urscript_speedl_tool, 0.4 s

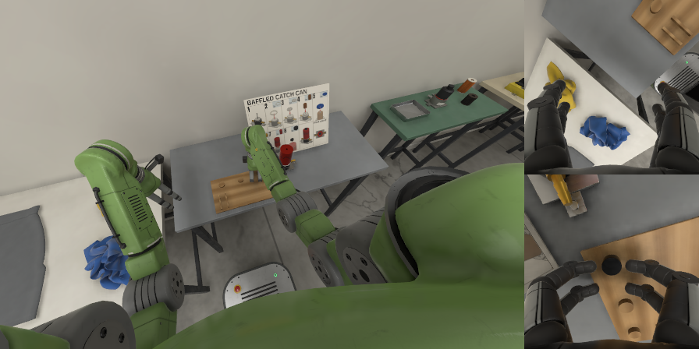R -29 731 467, 0 100 0, 5 0 -100, 36, tips 18 -26 130, 18 26 130, -18 26 131, -18 -26 131. L -359 554 289, -10 97 24, 81 22 -54, 126, tips 18 74 147, 18 -74 147, -18 -74 147, -18 74 147. Base. Head -17 57. Camera 750, 0 84 54, 100 0 0

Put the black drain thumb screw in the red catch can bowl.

speedl(in_tool([0.000, 0.000, 0.005, 0.00, 0.00, 0.00]), a=5) # right
rq_move(193) # right
set_thumb([0.000, 0.007, 0.000]) # right
set_index([0.000, -0.008, -0.002]) # right
set_middle([0.000, -0.008, 0.000]) # right
set_ring([0.000, 0.006, 0.000]) # right
speedl(in_tool([0.000, 0.000, 0.000, 0.00, 0.00, 0.00]), a=5) # left
rq_move(0) # left
set_thumb([0.000, 0.000, 0.000]) # left
set_index([0.000, 0.000, 0.000]) # left
set_middle([0.000, 0.000, 0.000]) # left
set_ring([0.000, 0.000, 0.000]) # left
set_base([0.000, 0.000, 0.000])
set_head([0.00, 0.00])
